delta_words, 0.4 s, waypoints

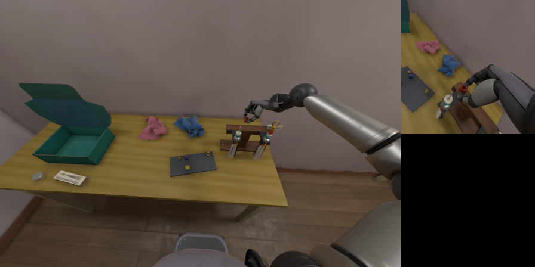R 195 386 412, -39 91 -13, -33 0 94, 7, tips 13 25 104, 13 52 105, 6 38 53, -8 36 46. Base. Camera 694, 0 76 65, 100 0 0

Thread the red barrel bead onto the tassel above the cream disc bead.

R left 17 down 16 near 5 tipaway 0 close 7t501509497i502491497m500499501r500500500 B500500500
